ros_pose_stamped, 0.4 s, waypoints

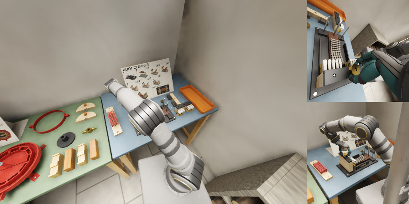R 416 154 141, 1 0 -100, -60 -80 -1, 29, tips 12 18 104, 20 60 105, 5 60 105. Base. Camera 17 141 658, 66 -16 -74, -23 -97 0
pose: {position: {x: 0.4156, y: 0.1537, z: 0.1408}, orientation: {x: -0.948, y: 0.318, z: -0.003, w: 0.002}}
gripper: {position: 0.0291}
thumb: {thumb_x: 0.0123, thumb_y: 0.0183, thumb_z: 0.1043}
index: {index_x: 0.0203, index_y: 0.0597, index_z: 0.1054}
middle: {middle_x: 0.0052, middle_y: 0.0603, middle_z: 0.1049}
base: {forward: 0.0000, left: 0.0000, turn_left: 0.000}

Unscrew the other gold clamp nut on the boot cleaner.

pose: {position: {x: 0.4163, y: 0.1542, z: 0.1414}, orientation: {x: -0.849, y: 0.528, z: 0.000, w: 0.000}}
gripper: {position: 0.0264}
thumb: {thumb_x: 0.0124, thumb_y: 0.0187, thumb_z: 0.1044}
index: {index_x: 0.0199, index_y: 0.0583, index_z: 0.1055}
middle: {middle_x: 0.0052, middle_y: 0.0564, middle_z: 0.1050}
base: {forward: -0.0001, left: 0.0001, turn_left: 0.000}
